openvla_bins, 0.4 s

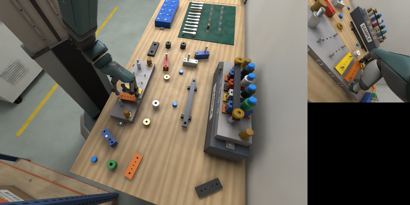R -104 -29 564, -1 76 66, 96 19 -20, 45, tips 15 9 120, 15 95 127, 6 43 70. Base. Camera 524, -5 -50 -86

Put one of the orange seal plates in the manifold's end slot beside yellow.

128 130 130 128 128 128 120 128 128 128 128 128 128 128 128 128 128 128 128
